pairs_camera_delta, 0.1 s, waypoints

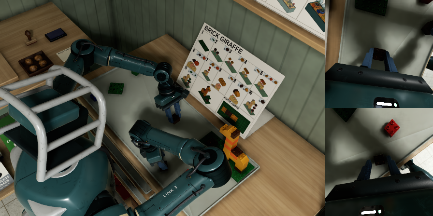R 1 193 1253, 34 56 75, 16 75 -64, 43. L 49 37 1371, 22 81 55, -76 49 -42, 30. Base. Camera 1140, -1 -64 -77

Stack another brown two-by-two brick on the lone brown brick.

R: position x=+0 y=+0 z=+0 rotation rx=-0.1 ry=-0.1 rz=+0.2 | L: position x=+64 y=+26 z=-31 rotation rx=+0.0 ry=+0.9 rz=+0.3 grip=-29 | base forward=+0 left=+0 turn_left=+0.0
